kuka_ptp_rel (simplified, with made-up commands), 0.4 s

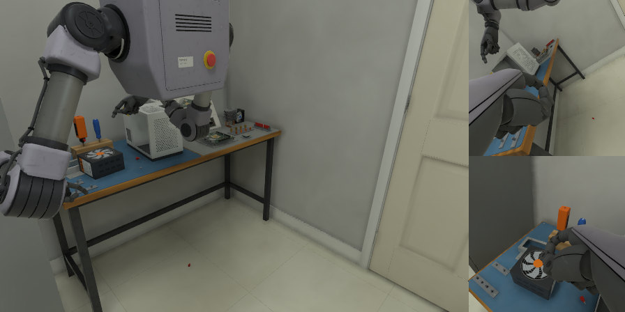R joints 11 -3 119 27 -92 15, 499 -139 1012, -8 53 -85, 99 11 -2, 0, tips 33 78 95, 26 110 121, 5 40 64, -11 38 58, -27 36 55. L joints -20 32 111 85 -69 -84, 300 234 830, 12 -32 -94, -14 93 -34, 0, tips 33 -78 95, 26 -110 121, 5 -40 64, -11 -38 59, -27 -36 54. Torso joints 532. Base. Camera -634 559 1353, 56 -74 -38, -80 -61 1

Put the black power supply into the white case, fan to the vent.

R: PTP_REL {A1 7.85, A2 -3.63, A3 -12.40, A4 -10.48, A5 -3.89, A6 8.88}
L: PTP_REL {A1 6.70, A2 -10.96, A3 -5.49, A4 -9.52, A5 4.83, A6 7.63}
